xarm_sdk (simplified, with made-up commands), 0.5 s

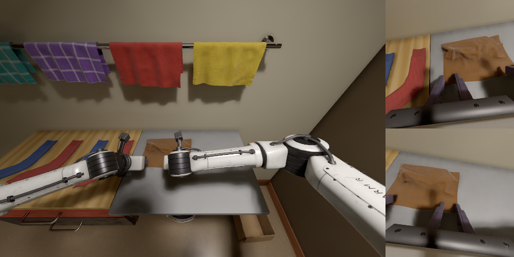R 492 35 791, 57 0 -82, 1 -100 1, 34. L 489 237 792, 58 1 -82, 1 -100 0, 33. Base. Head 0 42. Camera 154 0 1300, 74 0 -67, 0 -100 0
right.set_servo_cartesian([492.0, 34.5, 791.5, 179.6, -34.7, 0.9])
right.set_gripper_position(225)
left.set_servo_cartesian([489.1, 236.6, 792.1, -179.8, -35.1, 0.4])
left.set_gripper_position(220)
base.move(0.0, 0.0, 0.0)
head.move(0.1, 42.0)

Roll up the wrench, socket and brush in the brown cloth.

right.set_servo_cartesian([492.4, 36.5, 778.9, 180.2, -34.7, 0.5])
left.set_servo_cartesian([486.5, 234.5, 779.7, -180.4, -35.1, 1.2])
